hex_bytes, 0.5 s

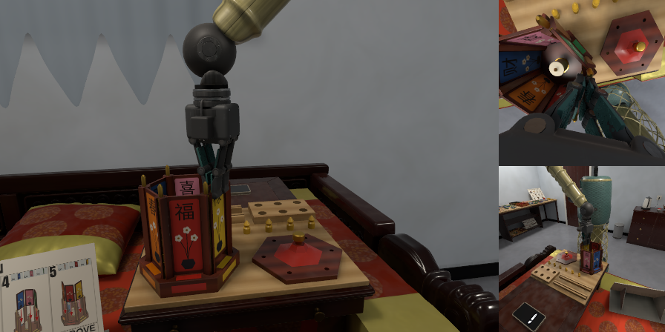R -63 179 547, 0 100 0, 93 0 -36, 3. Base. Camera 599, 0 25 97, 100 1 0

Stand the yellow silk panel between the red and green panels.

7F780089B800800800FFF800800800
